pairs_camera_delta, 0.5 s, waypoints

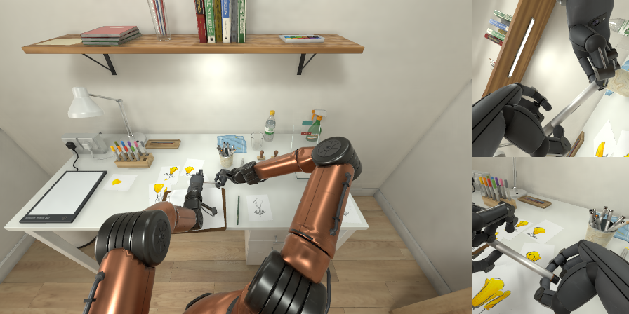R -93 122 830, -65 68 33, -19 -57 80, 2, tips 14 27 90, 16 44 92, 5 38 53, -9 36 47. L -161 98 805, -18 -7 98, -12 99 4, 17, tips 14 -18 91, 15 -59 92, 5 -36 60, -8 -34 52. Camera 769, 0 -74 -68

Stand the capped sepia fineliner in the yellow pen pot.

R: position x=+0 y=+0 z=+0 grip=-2 thumb thumb_x=+0 thumb_y=+4 thumb_z=-2 index index_x=+1 index_y=-5 index_z=-3 middle middle_x=+0 middle_y=+0 middle_z=+0 ring ring_x=+0 ring_y=+0 ring_z=+0 | L: position x=-8 y=-2 z=-30 rotation rx=-2.7 ry=+3.6 rz=+3.4 grip=-1 thumb thumb_x=+0 thumb_y=-2 thumb_z=-1 index index_x=-1 index_y=+0 index_z=+0 middle middle_x=+0 middle_y=+0 middle_z=+0 ring ring_x=+0 ring_y=+1 ring_z=+3
